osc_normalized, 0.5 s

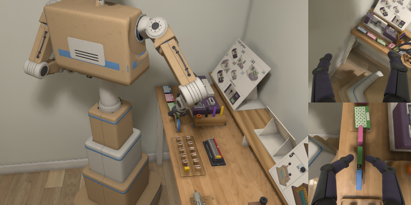R 184 -331 867, 47 30 -83, 54 -84 0, 26, tips 0 -22 146, 0 21 147. L 216 155 979, 62 -63 -46, -48 -77 41, 126, tips 0 75 146, 0 -74 147. Base. Camera -937 -727 1805, 73 36 -58, 44 -90 1

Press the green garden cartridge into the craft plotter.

[0.039, 0.024, -0.064, 0.000, 0.000, 0.000, 0.63, 0.000, 0.022, 0.000, 0.000, -0.016, -0.001, 0.002, 0.002, -0.001, 0.000, 0.000, 0.000, -1.00, 0.000, 0.000, 0.000, 0.000, 0.000, 0.000, 0.000, 0.000, 0.000]
